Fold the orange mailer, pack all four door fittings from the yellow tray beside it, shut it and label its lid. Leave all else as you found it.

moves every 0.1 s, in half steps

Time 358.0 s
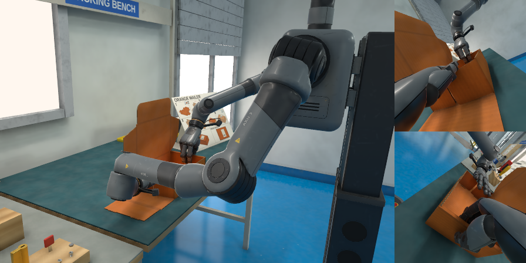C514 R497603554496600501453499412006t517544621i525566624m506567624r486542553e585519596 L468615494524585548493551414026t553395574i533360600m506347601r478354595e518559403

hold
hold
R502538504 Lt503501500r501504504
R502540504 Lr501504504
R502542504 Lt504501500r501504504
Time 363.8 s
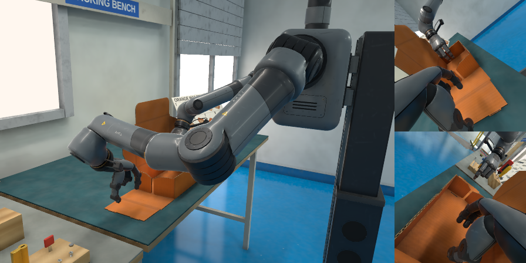C514 R484601537500600500453500412052t517513624i527581624m506581624r487541567e570522591 L450601464506599513461514409038t517491617i527416619m506456575r487460567e507543389

L500520498496500502500t500491488i500511487
L500520498494500502500t500496500i500504500m500500499r500500499
L500518498494500502500t500501499i500500498m500499500
L500518500496500502500t500499499i500501498m500499500
L500520500496500502500t500491496i499509495m500500498r500500498
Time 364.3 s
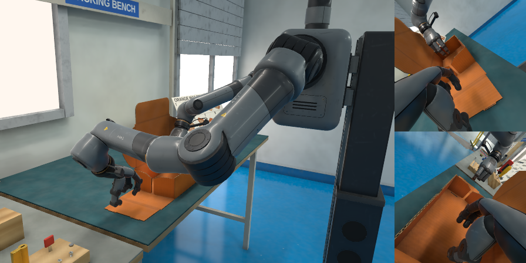C514 R484601537500600500453500412052t517513624i527581624m506581624r487541567e570522591 L450606463504600508460509409028t517484609i527424610m506456574r487460566e507544391

L500520500494500502500t500500498i500499499m500501500r500500501
L500518500494500502500t500501499i500498500r500500501
L500516500496500502500
hold
hold
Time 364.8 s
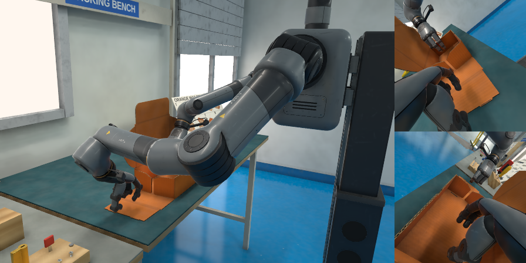C514 R484601537500600500453500412052t517513624i527581624m506581624r487541567e570522591 L450610463502600505460505408027t517483608i527424609m506457574r487460567e507544392

hold
hold
hold
L502498498
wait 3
R498534498 L500510500504498498500
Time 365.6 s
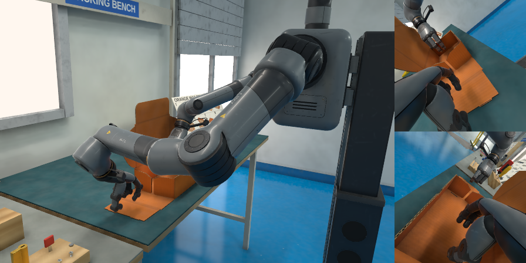C514 R484601537500600500453500412052t517513624i527581624m506581624r487541567e570522591 L450610463502600505460505408027t517483608i527424609m506457574r487460567e507544391

R496564496 L502520500510498497500
R498558496 L502524500508500497500
R500534498 L500524504
R500524500 L502526506
R502522502 L504524506
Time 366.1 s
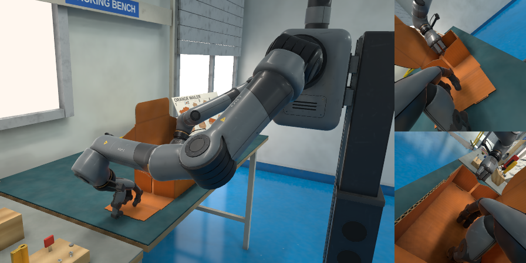C514 R483612536500600500453500412051t517512624i527580624m506580624r487541567e568528587 L450615463504599509461510409027t517483608i527424609m506457574r487460567e508547394

L505514510
L501506514
Ri500501501 L501504516e496498498
Rm500502501 L503504514
Ri500502501 L503504510
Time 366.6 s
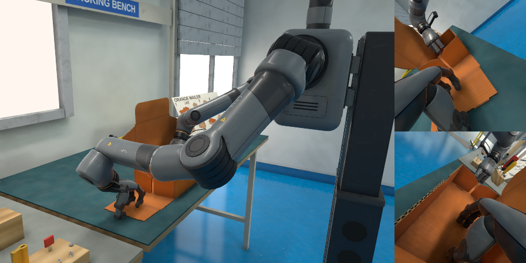C514 R483612536499600500453499412052t517512623i527580625m506580624r487541567e568528587 L452617466503600509461509408027t518484608i527424609m506457574r487460567e507547395

Rm500502501
hold
Rt499502500i500503500 L501504508
R504524504m500503501 L501504508504500498500
Ri500504500 L498496506516500493500
L498490502525502488500t499498499
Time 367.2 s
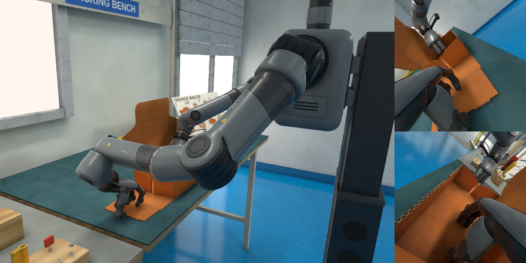C514 R483612536499600500453499412052t517512623i527580625m506580624r487541567e568528587 L452617466504599511461512409028t518485608i527424609m506457574r487460567e507548395

Rm500503501 L496488502529502486500
L496488502531500486500
Rt499502501i500504501 L496486502533500486500t500497499
L496488500531500486500
R502524504m500503501 L496490500531500486500t500497499
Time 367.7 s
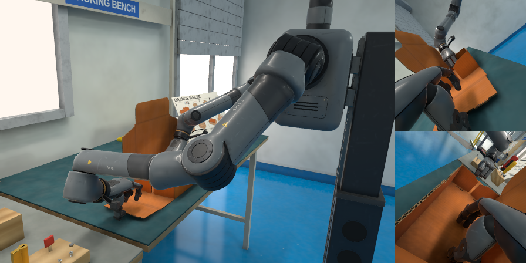C514 R483612536499600500453499412051t517513624i527580625m506581625r487541567e568528587 L452613466517590540465544417028t517484608i527424609m506457574r487460567e507550398

Ri500505500m500503501 L496490502531502486500
L496486504531502486500t500497499
L499480508531500486500
Rt499501500 L501478510527500488500
L501478512521500490500
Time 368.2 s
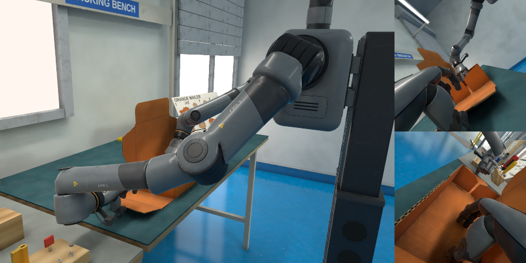C514 R483612536499600500453500412052t517513624i527580625m506581624r487541567e568528587 L452607465526573563471568433026t517483607i527424609m506457574r487460567e504550405

Rt499502499 L499488512514502493500
L499498510
Lt500499500
Rt499502500i500505500
L499502508502500498500t500500501
